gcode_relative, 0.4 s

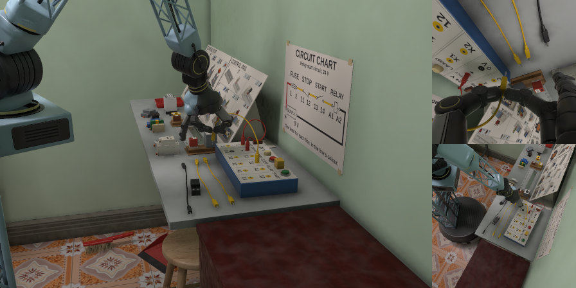R 621 -132 113, 43 19 -88, -51 86 -6, 3, tips 0 -16 160, 30 98 175, 0 10 160, -30 106 171. Camera -226 -1225 565, 58 74 -34, 79 -62 0

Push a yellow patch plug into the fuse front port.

G91 G1 X36.6 Y0.4 Z-3.5 A2.0 B-9.2 C7.4 S0.0
